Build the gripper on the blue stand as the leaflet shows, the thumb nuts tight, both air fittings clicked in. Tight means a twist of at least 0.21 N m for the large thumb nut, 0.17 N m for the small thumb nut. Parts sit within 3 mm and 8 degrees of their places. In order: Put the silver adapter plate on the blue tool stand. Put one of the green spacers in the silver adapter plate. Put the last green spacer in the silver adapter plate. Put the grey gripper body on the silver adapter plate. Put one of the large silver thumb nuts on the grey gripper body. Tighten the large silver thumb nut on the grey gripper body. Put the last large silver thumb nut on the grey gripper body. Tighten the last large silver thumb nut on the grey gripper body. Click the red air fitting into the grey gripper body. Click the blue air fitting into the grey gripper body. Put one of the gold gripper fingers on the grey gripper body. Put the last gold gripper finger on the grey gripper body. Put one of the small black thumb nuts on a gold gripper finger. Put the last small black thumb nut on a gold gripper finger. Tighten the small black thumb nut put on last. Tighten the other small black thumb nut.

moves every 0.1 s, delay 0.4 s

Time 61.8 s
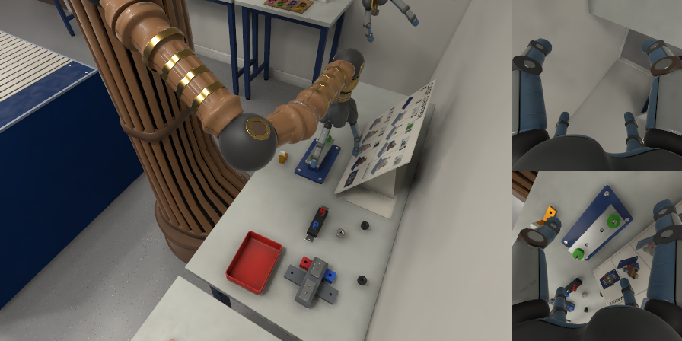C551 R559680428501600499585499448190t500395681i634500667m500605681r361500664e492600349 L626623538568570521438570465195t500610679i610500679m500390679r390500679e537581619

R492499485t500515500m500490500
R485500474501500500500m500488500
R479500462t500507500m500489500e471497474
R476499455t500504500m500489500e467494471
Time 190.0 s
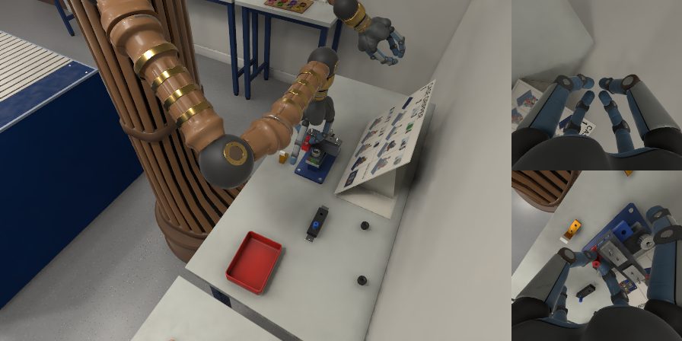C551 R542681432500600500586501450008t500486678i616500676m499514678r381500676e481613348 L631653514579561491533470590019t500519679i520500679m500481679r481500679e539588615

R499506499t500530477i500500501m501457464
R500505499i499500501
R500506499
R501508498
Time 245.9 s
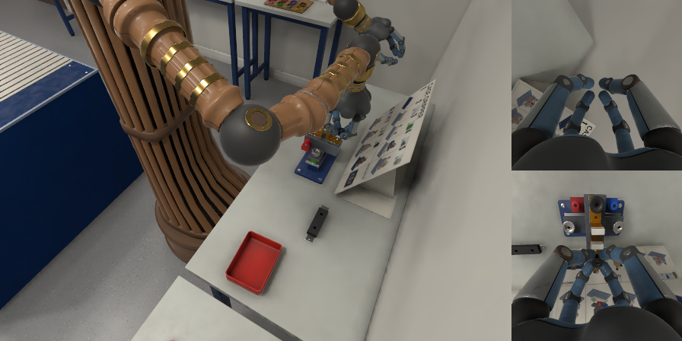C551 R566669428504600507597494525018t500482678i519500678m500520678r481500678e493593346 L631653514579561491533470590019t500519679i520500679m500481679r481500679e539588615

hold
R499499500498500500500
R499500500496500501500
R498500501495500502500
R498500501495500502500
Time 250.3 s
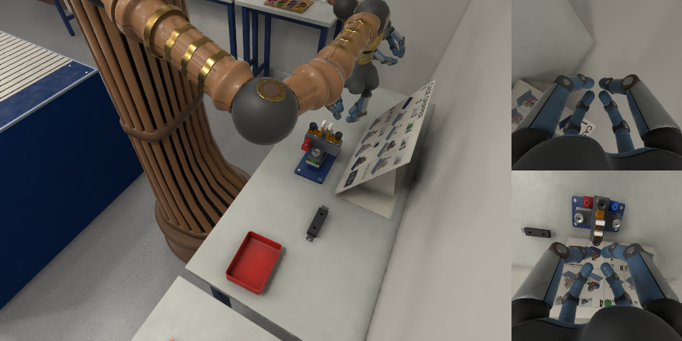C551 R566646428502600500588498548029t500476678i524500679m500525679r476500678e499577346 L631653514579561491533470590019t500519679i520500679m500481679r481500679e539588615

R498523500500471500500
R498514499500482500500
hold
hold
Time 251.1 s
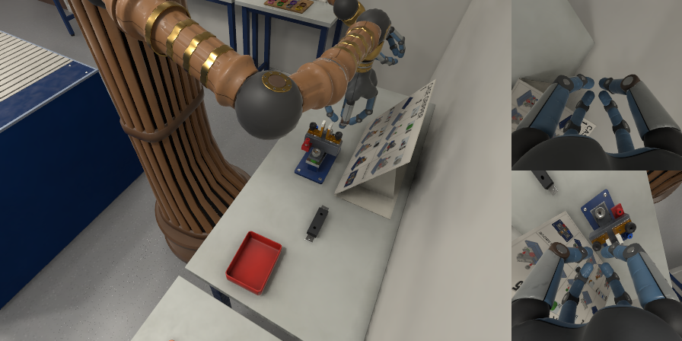C551 R566655428499600500529500596029t500476678i524500679m500525679r476500678e500577347 L631653514579561491533470590019t500519679i520500679m500481679r481500679e539588615

Rt500442506i587500498m500567504r405500494
Rt500439498i597500477m500571496r407500481
Rt500452492i566500475m500550492r436500477
Rt500472492i531500483r470500483
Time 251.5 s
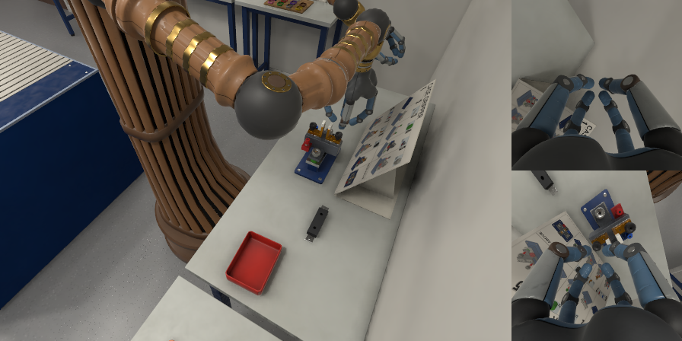C551 R566655428500600500530500595043t500468682i533500682m500530681r467500682e500577347 L631653514579561491533470590019t500519679i520500679m500481679r481500679e539588615

Ri516500488r486500489
Ri510500492r490500492
R499500500500499499500t500506500m500498499r492500493
R499502500500497499500t500517500m500492500
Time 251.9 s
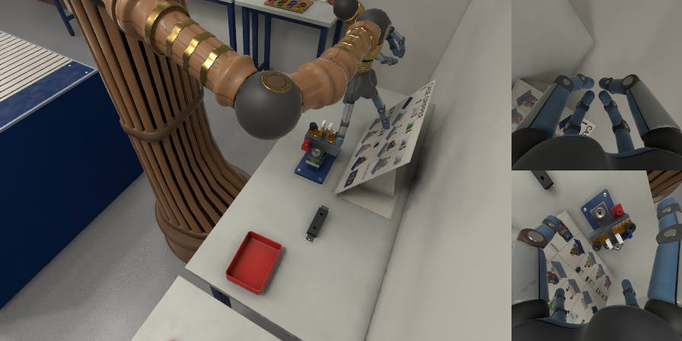C551 R566655428500600500530500595193t500394681i636500666m500607680r365500667e500577347 L631653514579561491533470590019t500519679i520500679m500481679r481500679e539588615

R498504499499494498500t500514500m500488500
R498505499499493498500t500508500m500488500
R498504500500493498500t500503500m500489500
R498504500500493498500t500503500m500489500
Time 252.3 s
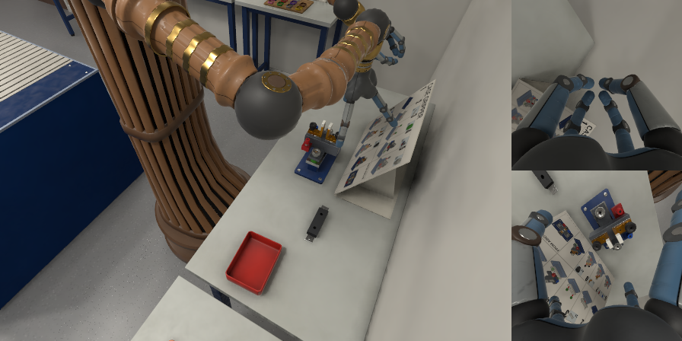C551 R566656428500600500528500596188t500398679i646500658m500606679r356500660e500577347 L631653514579561491533470590019t500519679i520500679m500481679r481500679e539588615

R498504499500492497500t500505500m500489500
R499503499500492497500t500506500m500489500
R498503499500493498500t500508500m500489500
R498503500500493498500t500508500m500489500
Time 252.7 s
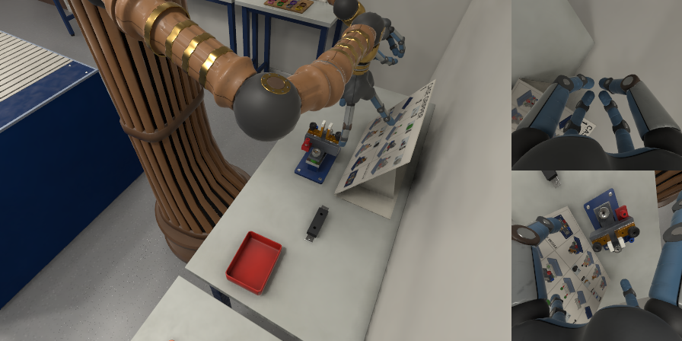C551 R566658428503600499517500599163t500408679i646500657m500591679r359500662e499578346 L631653514579561491533470590019t500519679i520500679m500481679r481500679e539588615

R498503500500493498500t500507500m500489500
R499503500500493498500t500507500m500488500e500497499
R498503499500492498500t500507500m500488500
R498503499500492498500t500508500m500488500
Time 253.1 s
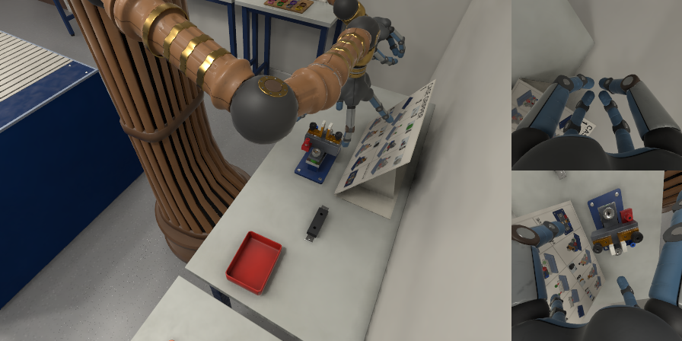C551 R566660428507600500505500600141t500417679i646500657m500577679r359500662e498578345 L631653514579561491533470590019t500519679i520500679m500481679r481500679e539588615

R498503500500493498500t500508500m500488500
R498503500500493497500t500510500m500488500
R498503499501493497500t500511500m500487500
R498504499501493498500t500512500m500487500
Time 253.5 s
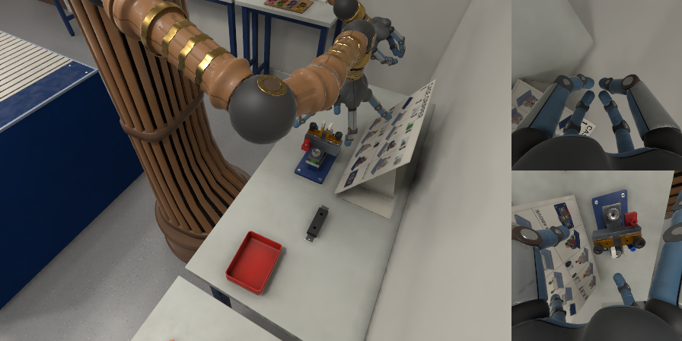C551 R566661428509600500494500600118t500426679i646500657m500563679r359500662e497577344 L631653514579561491533470590019t500519679i520500679m500481679r481500679e539588615

R498504499500493498500t500512500m500487500
R498504499500492498500t500513500m500487500
R499505499501493498500t500513500m500487500
R499507500501495499500t500513500m500487500
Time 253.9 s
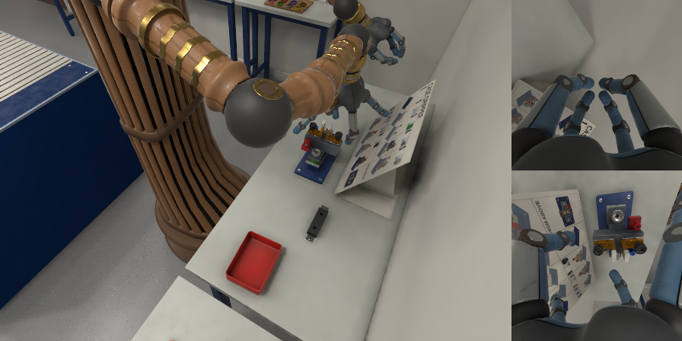C551 R566663428513599502483500599090t500439679i646500657m500549679r359500662e496578343 L631653514579561491533470590019t500519679i520500679m500481679r481500679e539588615

R498509499500497499500t500513499m500487499
R498510499t500513499m500493499
R498509499t500513500m500495500
R498508500t500511500m500498500
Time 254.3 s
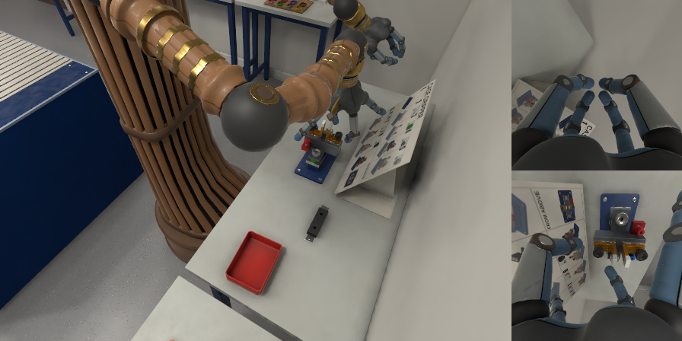C551 R566666428514599504473500596059t500455679i646500657m500533680r359500662e494579342 L631653514579561491533470590019t500519679i520500679m500481679r481500679e539588615

R499506500t500500499i499500501m500495498
R499504500t500503498i497500503m500491496r498500498
R499503499t500501500i500499500m500499500r495500496
Rt500506499i499500500m500496498r496500497
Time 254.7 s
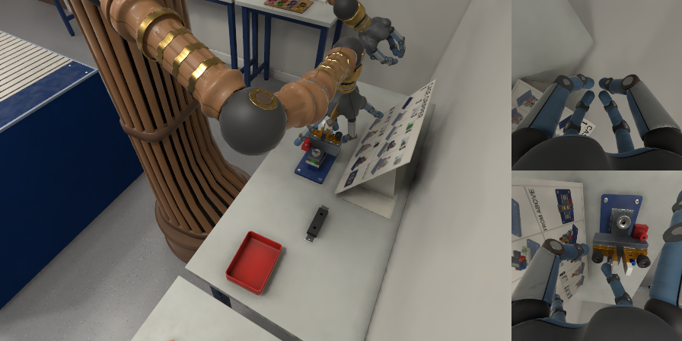C551 R566670428515599504472500596035t500471679i646500657m500526679r359500662e494582342 L631653514579561491533470590019t500519679i520500679m500481679r481500679e539588615

Rt500508497i496500503m500493496r500499500
Rt500509496i492500506m500488494r506500505
Ri492500506r508500506
Ri492500506r508500506
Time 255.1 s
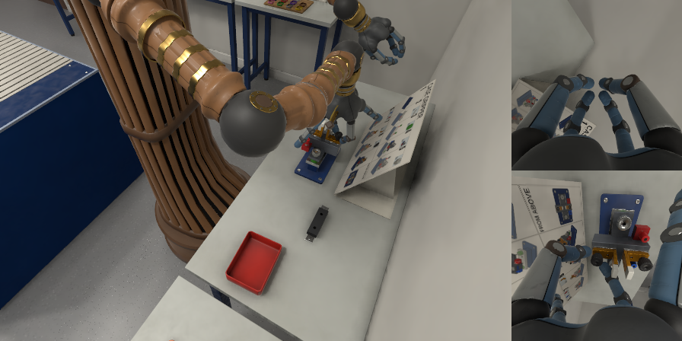C551 R566672428515599504472500596028t500474678i645500659m500521677r357500661e494583343 L631653514579561491533470590019t500519679i520500679m500481679r481500679e539588615

Ri492500506r508500506
R499498498500501500500i492500505r508500505
Ri492500505r508500505
R499499498500501500500i492500505m500490495r504500502
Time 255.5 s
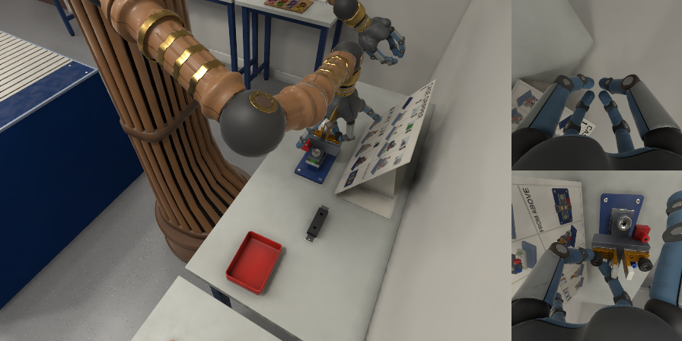C551 R566672428515599504472500596019t500480675i636500665m500518676r365500666e494583343 L631653514579561491533470590019t500519679i520500679m500481679r481500679e539588615

Ri492500505r505500503
R499498498500504500500t500503499i491500504r505500503
R499499499500520500500i493500503r506500503e502506504
R499499499500536499500i494500502r503500501
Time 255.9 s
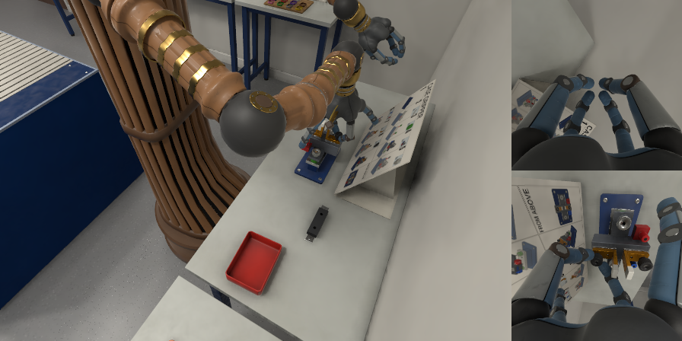C551 R566672428515599504473500596019t500480675i627500671m500519676r373500672e494583343 L631653514579561491533470590019t500519679i520500679m500481679r481500679e539588615

R498499500500544499500t500504498m499489494r502500501e505516512
R499499500500546500500i498500501r503500501
R499499500500547500500m498489494r504500502
R499499500499549500500r503500501e508520519
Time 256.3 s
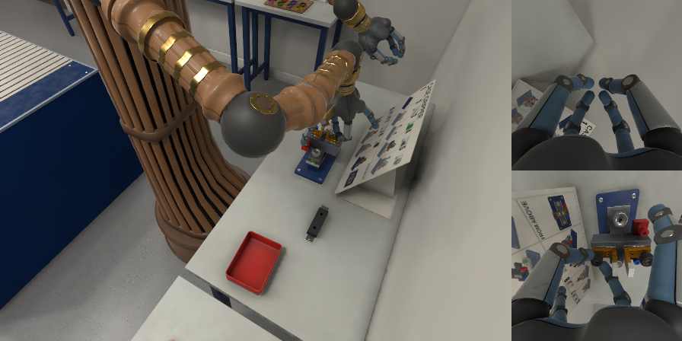C551 R566672428516599500501500600019t500480676i617500676m501519677r379500675e494586344 L631653514579561491533470590019t500519679i520500679m500481679r481500679e539588615

R500499500499550500500m497489494r503500501
R500499500500551500500e507520520
R499499500500539500500
R499499500499518500500t500504498
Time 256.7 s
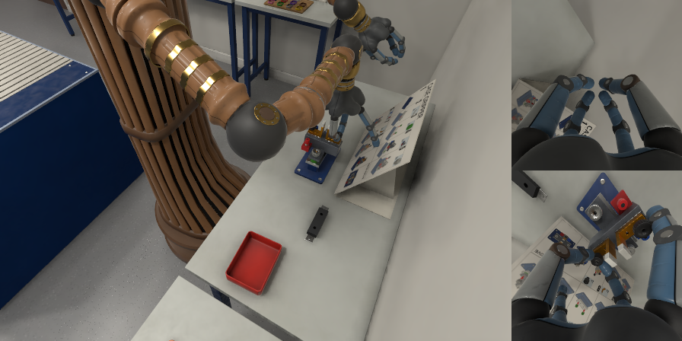C551 R566672428512599490567500574019t500480676i616500677m502519677r382500676e496595351 L631653514579561491533470590019t500519679i520500679m500481679r481500679e539588615

hold
R498499499500500499500m497490495
hold
hold
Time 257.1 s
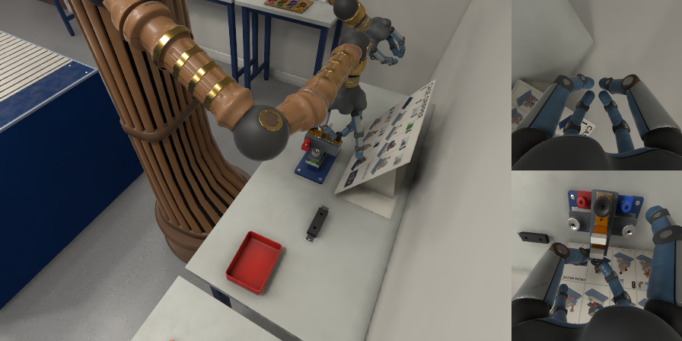C551 R566672428504599485596500528019t500480676i615500677m501518676r385500677e498601356 L631653514579561491533470590019t500519679i520500679m500481679r481500679e539588615

Rt500502499m498495497
R498499499500496500500t500499500m500500499
R498499499503481502500t500501500m500499500
R498499498507465504500t500501500m500499500e495488486
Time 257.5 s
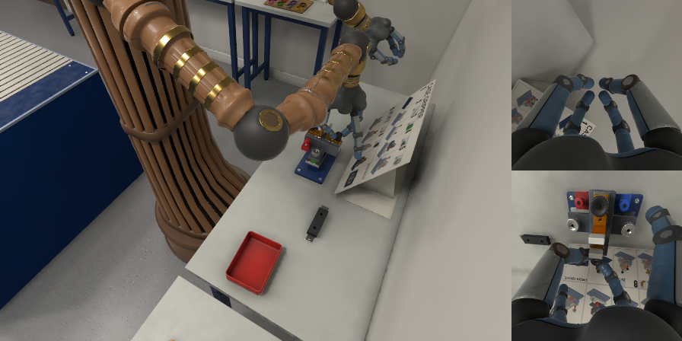C551 R566672428505599485596500528019t500480676i615500677m501518677r385500677e498601356 L631653514579561491533470590019t500519679i520500679m500481679r481500679e539588615

R498499497506457504500
R499499498503453502500m501498499
R498499500501451501500e501481491
R497499500501451500500m502496498
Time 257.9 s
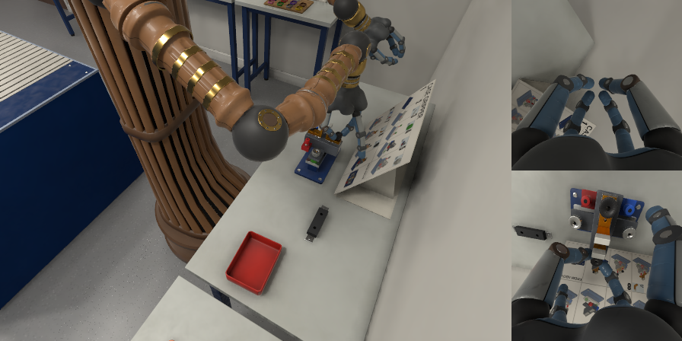C551 R566672428505599491584501553021t500479676i615500677m500520677r385500677e497599353 L631653514579561491533471590019t500519679i520500679m500481679r481500679e539588615

R498499499501451498500m502496498e498482489
R497499498501450493500
R497499498501459491500m502495497
R497499498500479495500
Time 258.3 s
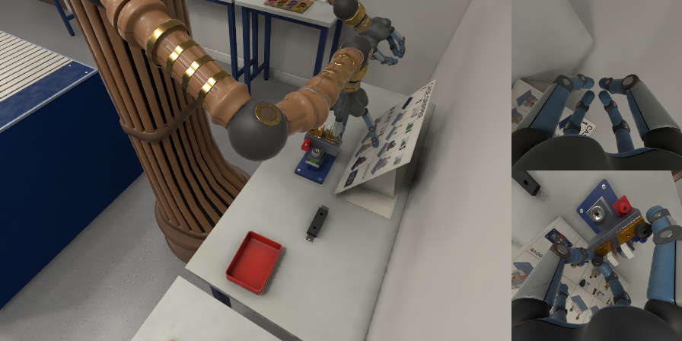C551 R566672428507600498528500596021t500480676i616500677m500520678r385500677e496591348 L631653514579561491533470590019t500519679i520500679m500481679r481500679e539587615

Rm503494497
hold
Rt500501499
Rt500498501i529500482m500498499r470500481
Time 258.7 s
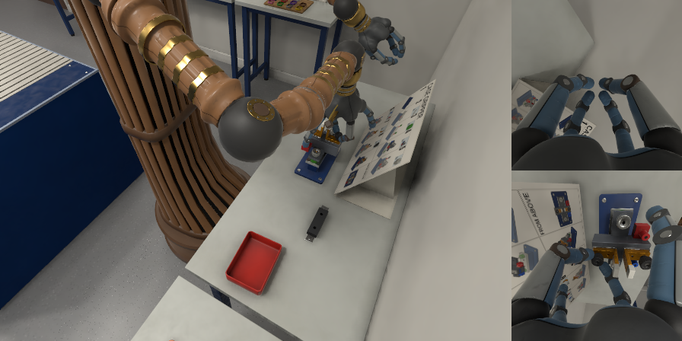C551 R566672428515599504472500596021t500480676i616500677m500520677r385500677e493586343 L631653514579561491533470590019t500519679i520500679m500481679r481500679e539588615

Rt500502500i524500486m499493497r476500486
R498500499501502500500t500506498i510500494m499488494r489500494
R498500499t500506497i492500505r508500505
R498500499500502500500t500506497i492500505r508500506
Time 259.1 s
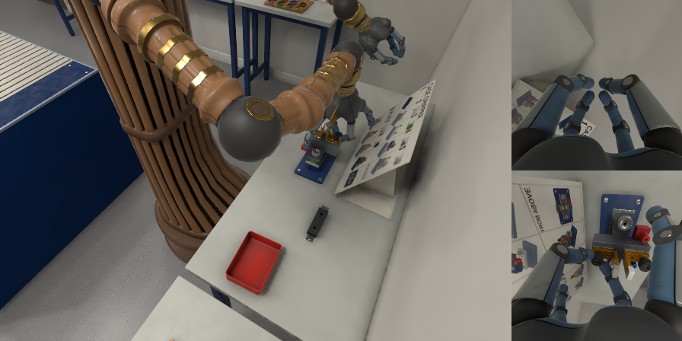C551 R566672428515599504471500596021t500479676i621500674m501520677r379500674e493586343 L631653514579561491533471590019t500519679i520500679m500481679r481500679e539588615

Ri492500505m501488494r508500505
R499499499500510500500t500505498i492500505r508500505e503501503
R498499499500527500500i492500505
R498499500500540500500i491500504m500488494r506500503
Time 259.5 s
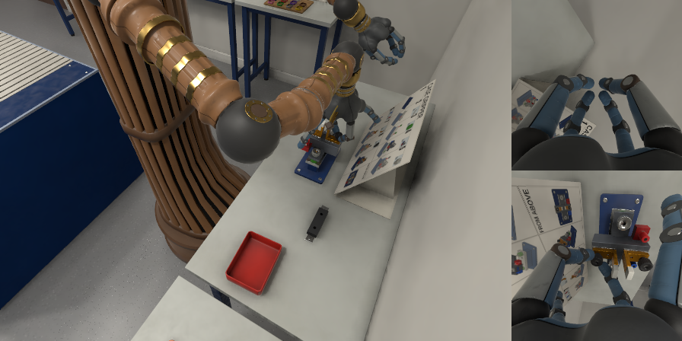C551 R566672428515599504473500596019t500481676i630500669m499519677r370500669e492587343 L631653514579561491533470590019t500519679i520500679m500481679r481500679e539588615

R499500500500546500500i493500503r504500502
R499500501499549500500i495500502r503500502e508519518
R499499501499550500500r504500501
R499500501499550500500i498500501r503500501
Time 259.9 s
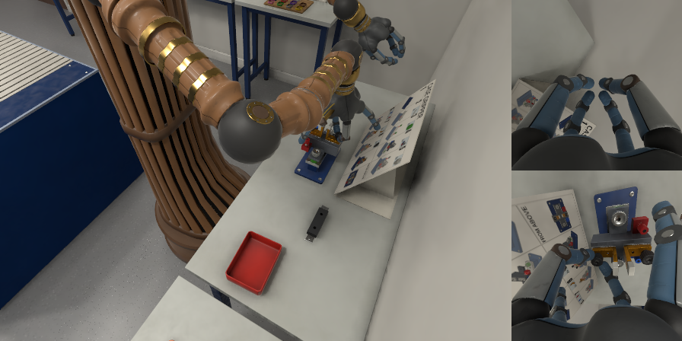C551 R566672428515599499507499600019t500481677i621500675m500519677r377500674e493591345 L631653514579561491533470590019t500519679i520500679m500481679r481500679e539588615

R499500501500551500500e506521521
R499500500500547499500t500506497m498488494r502500501
R499500500499529499500
R498499500499510500500
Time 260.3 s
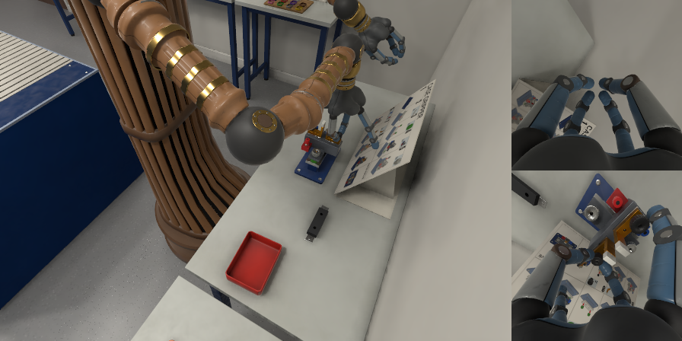C551 R566672428510599489574500568018t500481677i616500676m501519677r383500676e495600353 L631653514579561491533470590019t500519679i520500679m500481679r481500679e539588615

hold
hold
Rt500505497m499491495
R498500499501496500500t500502499m500497498
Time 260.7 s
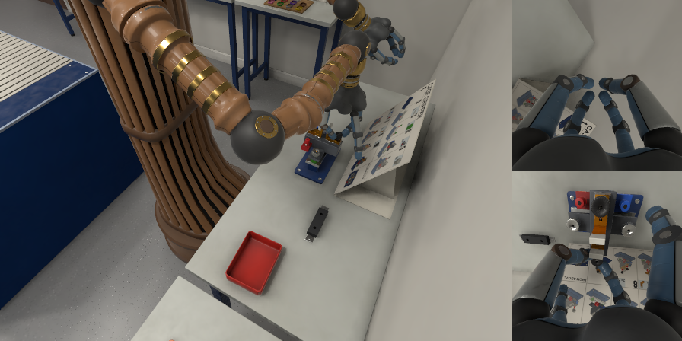C551 R566672428504599485596500528018t500481677i616500677m500519677r384500677e496606358 L631653514579561491533470590019t500519679i520500679m500481679r481500679e539588615

R499500499504480502500t500499500m500501500
R499499498507464504500t500498500m500501500e495487484
R499499497506455503500m501501500
R499499497503452501500
R498499499501451500500t500501500e502479489
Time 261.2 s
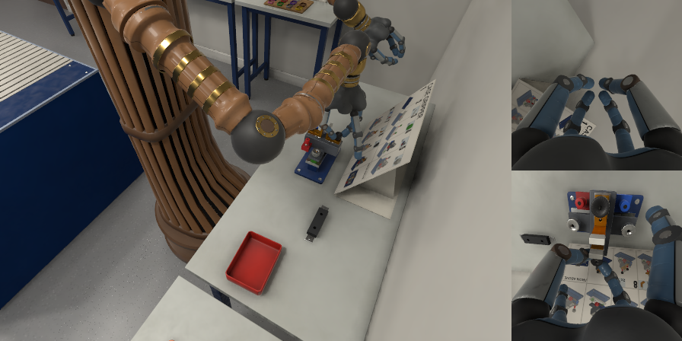C551 R566672428505599486594500534019t500480677i616500677m500519677r384500677e496605356 L631653514579561491533470590019t500519679i520500679m500481679r481500679e539588615

R498499500500451500500
R498499499500451498500m501499499
R497499498500450493500e491484483
R497499498501461492500
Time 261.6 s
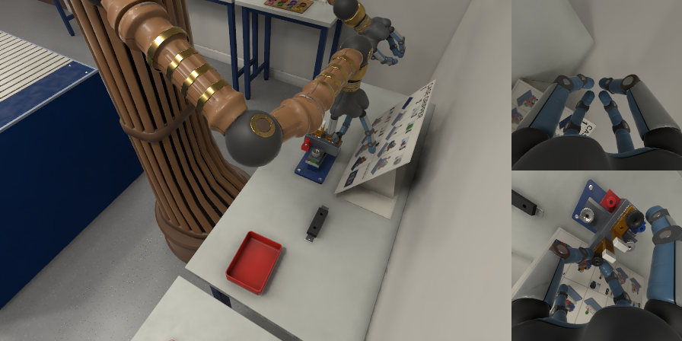C551 R566672428506600496551500586023t500479677i616500677m500521678r384500677e494597350 L631653514579561491533470590019t500519679i520500679m500481679r481500679e539588615

R497499498501481495500
Rm500499500
hold
hold
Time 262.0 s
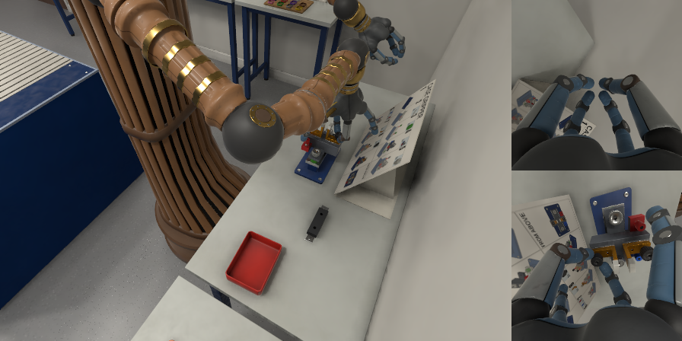C551 R566672428513599502480500598022t500479677i616500677m500521677r384500677e492590344 L631653514579561491533471590019t500519679i520500679m500481679r481500679e539587615

R499499500500501500500t500501502i530500481m500503501r470500480
hold
R499499499500501500500t500502501
R499499500500502500500t500501500m499500500r491500493
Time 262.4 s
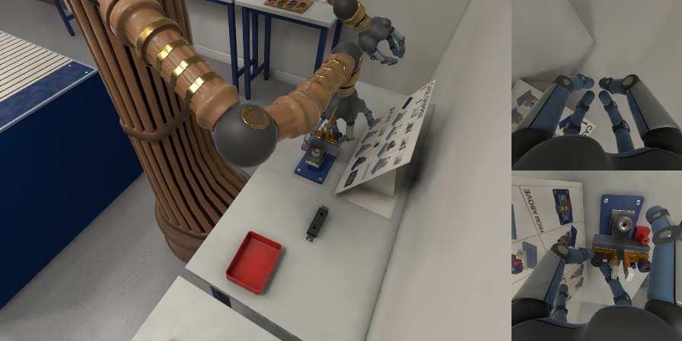C551 R566672428515599504471500596022t500479677i616500677m500521678r384500677e491590343 L631653514579561491533470590019t500519679i520500679m500481679r481500679e539588615

Rt500504498i501500499m500494498r499500500
R498500500500504500500t500507496i493500505m500488495r505500504
R498500500500519500500t500509495i492500506m500486493r507500506
R498499501500536500500i492500506r508500506e504514510
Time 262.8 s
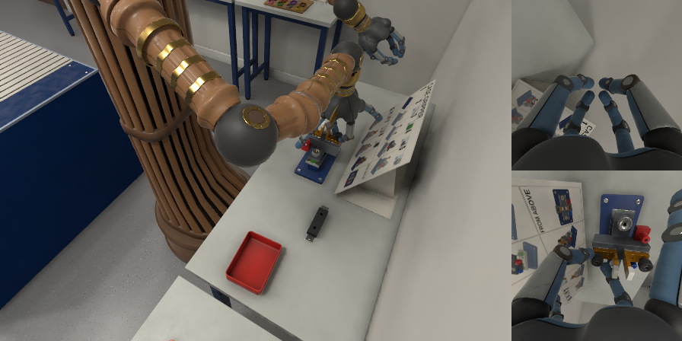C551 R566672427515599504473500596024t500481679i644500659m500524679r356500659e491590343 L631653514579561491533470590019t500519679i520500679m500481679r481500679e539588615

R499499501500544500500t500509496i492500506r508500506
R499499501500547500500t500509495i492500505r508500506
R499499501500549500500i492500505r508500505e506522520
R499499502500550500500i492500505r508500505
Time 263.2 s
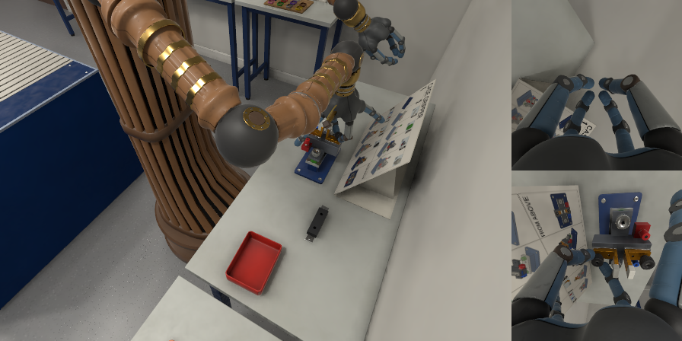C551 R566672428515599501493500600019t500482678i638500663m500520677r360500662e492593345 L631653514579561491533470590019t500519679i520500679m500481679r481500679e539588615

R500499502499551499500i492500505r508500505e507520522
R500499501499551499500i492500504r508500505
R500499501499538500500i492500504r509500505
R500499500500517500500i493500504
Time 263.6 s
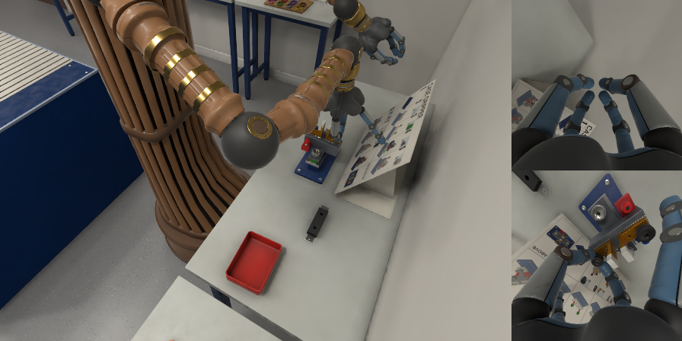C551 R566672428512599491561500580018t500482678i629500669m500520677r369500669e493603353 L631653514579561491533470590019t500519679i520500679m500481679r481500679e539588615

hold
Ri497500502r504500501
Rm499489495r503500501
Rt500504498m500495498r501500500
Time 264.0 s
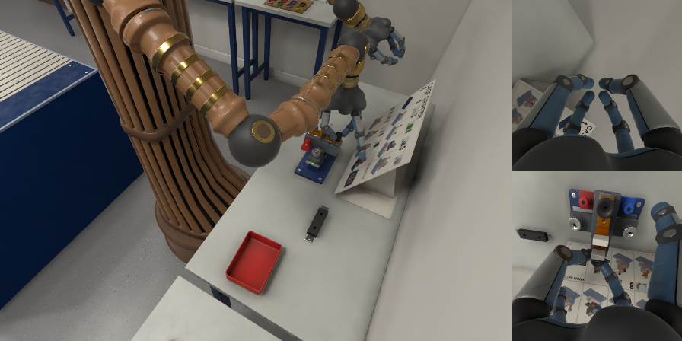C551 R566672428504599485596501529018t500482678i620500675m500520677r379500675e495610359 L631653514579561491533470590019t500519679i520500679m500481679r481500679e539588615

Rt500499500i501500499m500501500r497500499
R499499499502487501500
R499499498506469503500t500499500m500502500e497487486
R499499497507458504500
R499499497504454502500t500500499m500501500
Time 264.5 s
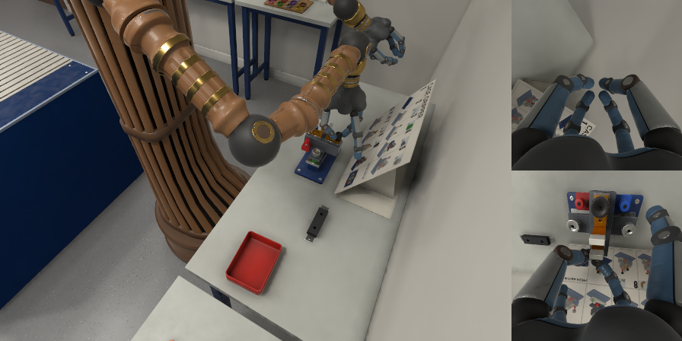C551 R566672428504599485596500528019t500481678i616500677m500520677r384500677e495610359 L631653514579561491533470590019t500519679i520500679m500481679r481500679e539588615

R498499499502452501500e501481487
R498499499500451500500m500499500
R498499499500451499500
R497499499501450495500e495481484
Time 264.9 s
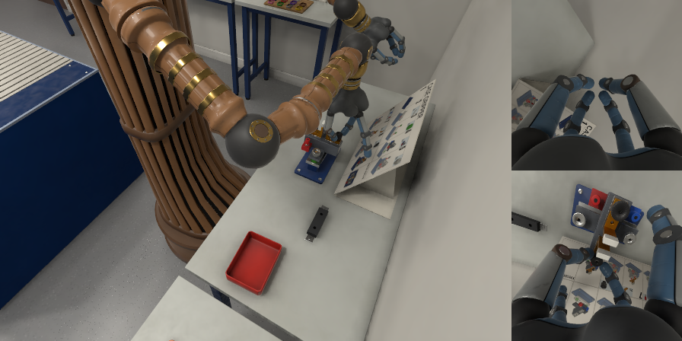C551 R566672428505600494572500570023t500479679i617500676m500522677r381500676e493604353 L631653514579561491533470590019t500519679i520500679m500481679r481500679e539588615

R497499498501454492500
R497499498501473494500
R497499499501491497500
hold
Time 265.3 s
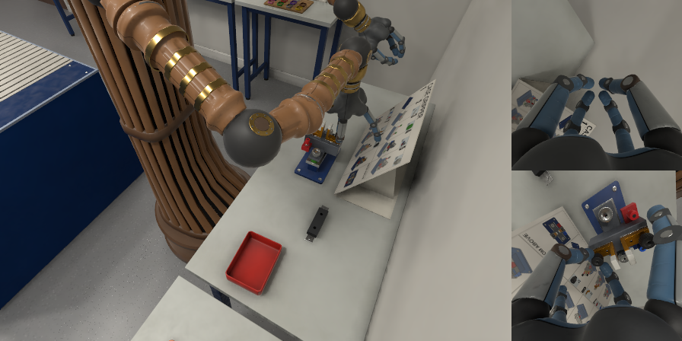C551 R566672428508600499505500600023t500479678i617500676m500521678r381500676e493595347 L631653514579561491533471590019t500519679i520500679m500481679r481500679e539588615

R499499499500501500500
Rt500501501i529500481m500499501r473500482
R499500499500501500500t500503501m500497501
R499500499500501500500t500503501m500502501
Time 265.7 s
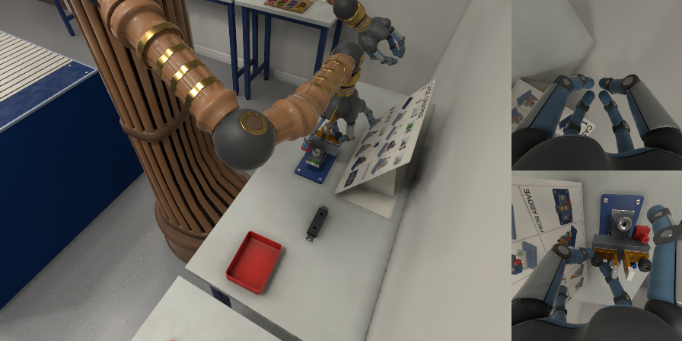C551 R566672428515599505471500596023t500479678i617500676m500522678r381500676e490593343 L631653514579561491533470590019t500519679i520500679m500481679r481500679e539588615

R499499499500501500500t500500499m500499500
R499499500500501500500t500503497i500500501m500493496r500500499
R499500500500502500500t500506496i493500506m500486493r505500504
R499500500500506500500t500509496m500485492r507500506
